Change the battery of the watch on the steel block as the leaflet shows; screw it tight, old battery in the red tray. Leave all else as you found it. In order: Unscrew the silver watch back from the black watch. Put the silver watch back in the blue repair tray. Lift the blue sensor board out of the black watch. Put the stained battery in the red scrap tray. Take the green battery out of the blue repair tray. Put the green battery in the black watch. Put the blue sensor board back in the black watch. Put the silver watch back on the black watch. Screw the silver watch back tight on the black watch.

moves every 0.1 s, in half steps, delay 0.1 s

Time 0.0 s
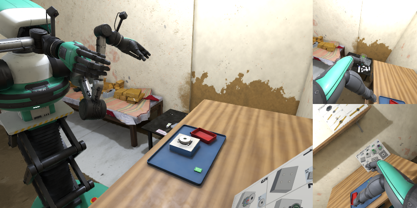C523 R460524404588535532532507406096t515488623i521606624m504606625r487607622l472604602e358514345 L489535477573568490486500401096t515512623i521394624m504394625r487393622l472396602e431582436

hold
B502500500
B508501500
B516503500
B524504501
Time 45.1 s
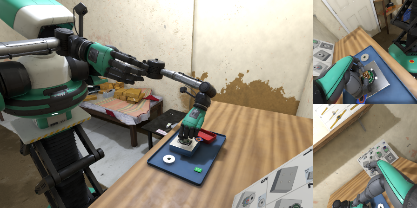C523 R489524386588535533533507406096t515488623i521606624m504606625r487607622l472604602e387514327 L529612420488599511559498581011t518473606i518437609m506456567r490459559l478459554e500554495

L510494508502480500500
L517490518504462498500
L525490525508446496500
L529490531510434496500
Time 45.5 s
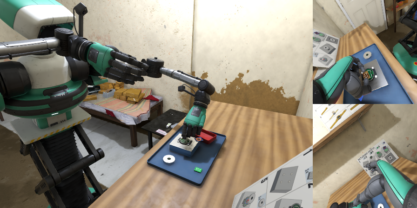C523 R489524386588535533533507406096t515488623i521606624m504606625r487607622l472604602e387514327 L532611423487599511537495593011t518473606i518437609m506456567r490459559l478459554e498552502

L531494531510430498500
L533498533510428500500
L533502531510428500500
L533508533512428502500
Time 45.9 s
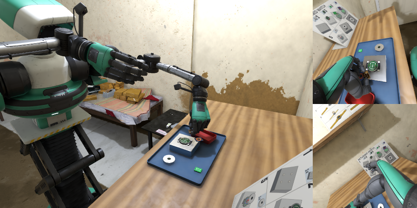C523 R489524386588535533533507406096t515488623i521606624m504606625r487607622l472604602e387514327 L539611429482598511488487598011t518473606i518437609m506456567r490459559l478459554e493547510

L533512533512428502500
L535516533510428504500
L533516531508428504500
L533516533508432506500
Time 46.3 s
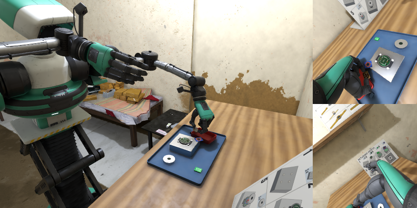C523 R489524386588535533533507406096t515488623i521606624m504606625r487607622l472604602e387514327 L545614436475596508442479579011t518473606i518437609m506456567r490459559l478459554e491546514

L529514529508438506500
L521512523506452504500
L514508514504468502500
L506504506502484502500
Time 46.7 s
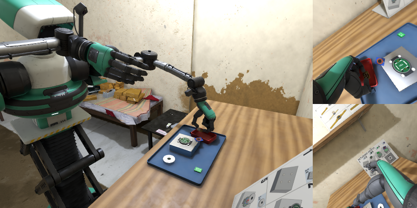C523 R489524386588535533533507406096t515488623i521606624m504606625r487607622l472604602e387514327 L550616440470595502420474553011t518473606i518437609m506456567r490459559l478459554e490545515

L502500502
hold
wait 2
L498504500
L498510500
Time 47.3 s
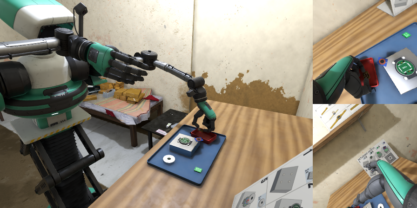C523 R489524386588535533533507406096t515488623i521606624m504606625r487607622l472604602e387514327 L550616440470595502418473551011t518473606i518437609m506456567r490459559l478459554e491545515

L498520500
L500524500
L498522500500502498500
L498518500
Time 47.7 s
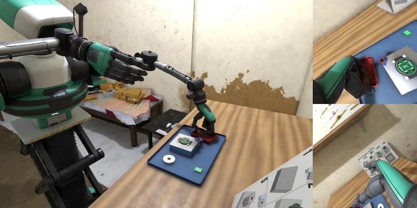C523 R489524386588535533533507406096t515488623i521606624m504606625r487607622l472604602e387514327 L550620441470595502418473551011t518473606i518437609m506456567r490459559l478459554e491547514

L500512500
L500508500i500503498
L500504500t500499500i500501500
Lt500501500i500499500
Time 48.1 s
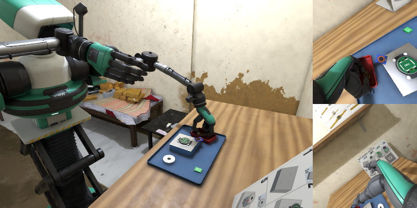C523 R489524386588535533533507406096t515488623i521606624m504606625r487607622l472604602e387514327 L550623441470595502419474552011t518472606i518437609m506456567r490459559l478459554e491547514

Lt500502500
Lt500503500i500498500
Lt500503500i500497500
Lt499505500i499493500m500500501r500500501l500500501
